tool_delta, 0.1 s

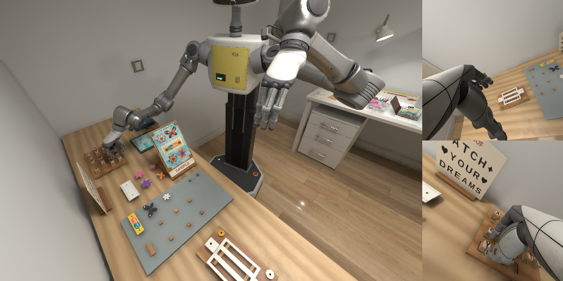R -541 650 706, 0 100 1, -75 1 -66, 10, tips 15 32 134, 17 70 136, 7 47 80, -11 44 71. L 142 238 409, 0 100 0, 52 0 85, 104, tips 9 10 133, 25 -112 135, 7 -113 135, -11 -113 131. Base. Camera 712, -3 63 78, 100 4 0

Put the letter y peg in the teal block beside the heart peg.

R500500502500500500501t500499500i500500500m500500500r500500500 L500500500500500500500
